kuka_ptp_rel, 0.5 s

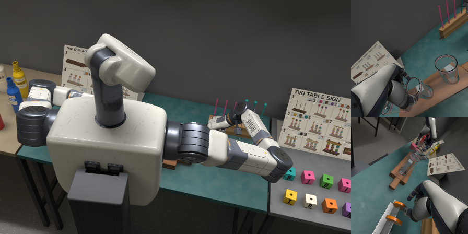R joints 23 59 -34 87 99 -70 -78, 464 -346 137, 0 0 -100, 13 99 0, 9, tips 15 30 124, 15 65 126, 7 43 74, -10 40 66, -22 39 60. L joints 64 23 -96 117 24 -86 90, 441 -9 189, 0 0 -100, -99 15 0, 28, tips 15 -17 124, 15 -76 125, 7 -44 70, -10 -40 62, -22 -39 56. Torso joints 872. Base. Camera -561 -174 1281, 71 1 -71, 8 -99 7

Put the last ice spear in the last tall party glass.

R: PTP_REL {A1 0.00, A2 0.01, A3 -0.01, A4 0.06, A5 -0.03, A6 0.02, A7 0.07}
R: GRIP(9.4)
L: PTP_REL {A1 1.27, A2 1.79, A3 1.27, A4 1.69, A5 1.80, A6 -0.12, A7 -1.28}
L: GRIP(27.4)
L: SET_middle({middle_x 0.5, middle_y 0.0, middle_z 2.0})
L: SET_ring({ring_x 0.0, ring_y 0.1, ring_z 2.6})
L: SET_little({little_x 0.3, little_y -0.1, little_z 3.4})
